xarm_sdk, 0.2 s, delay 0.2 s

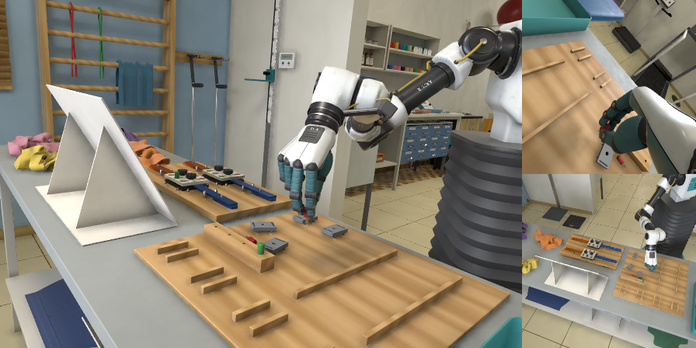R 518 -534 111, 0 0 -100, 94 -34 0, 3, tips 15 37 124, 24 55 126, 6 55 125, -10 43 56, -22 42 51. Base. Camera 1139 -498 315, -95 -19 -24, -21 98 7
arm.set_servo_cartesian([518.2, -534.3, 110.9, -179.8, -0.1, 70.4])
arm.set_gripper_position(22)
arm.move_thumb(15.1, 37.3, 124.1)
arm.move_index(23.8, 54.7, 125.6)
arm.move_middle(6.0, 55.0, 125.3)
arm.move_ring(-10.5, 42.6, 55.9)
arm.move_little(-22.1, 42.0, 50.6)
base.move(0.0, 0.0, 0.0)

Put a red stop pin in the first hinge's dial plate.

arm.set_servo_cartesian([518.6, -534.1, 110.7, -179.8, -0.1, 70.4])
arm.set_gripper_position(0)
arm.move_thumb(16.1, 47.5, 120.6)
arm.move_index(22.3, 48.4, 123.3)
arm.move_middle(5.4, 49.7, 122.4)
arm.move_ring(-10.7, 42.8, 55.8)
arm.move_little(-21.4, 41.1, 51.0)
base.move(40.7, -30.5, -13.0)
